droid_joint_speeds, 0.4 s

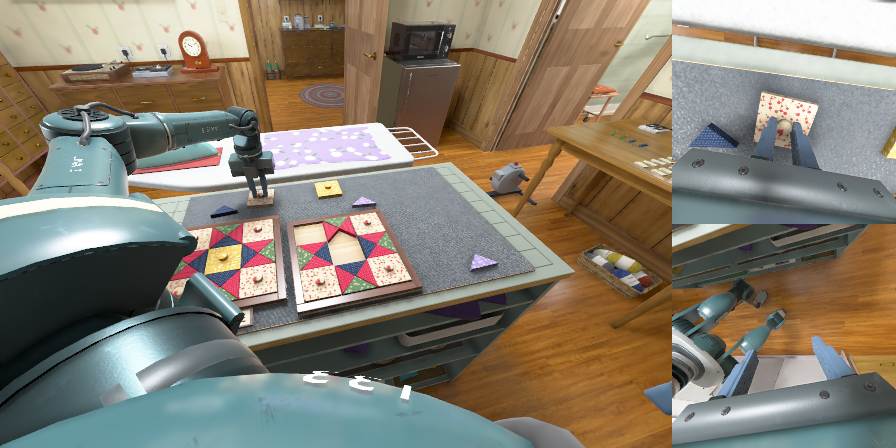R joints 110 52 -102 113 -64 88 4, 374 -184 175, -19 13 -97, 81 -55 -23, 75. L joints 93 76 -108 66 -83 76 -145, 426 602 35, 0 0 -100, 72 -70 0, 20. Torso joints 397. Base. Head 38 43. Camera 94 52 470, 57 46 -68, 62 -78 0

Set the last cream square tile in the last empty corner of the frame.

[0.00, 0.00, 0.00, 0.00, 0.00, 0.00, 0.00, 0.32, 0.31, 0.05, -0.10, 0.14, -0.07, 0.21, 0.09, 0.85, 0.000, 0.000, 0.000, 0.000, 0.00, 0.00]
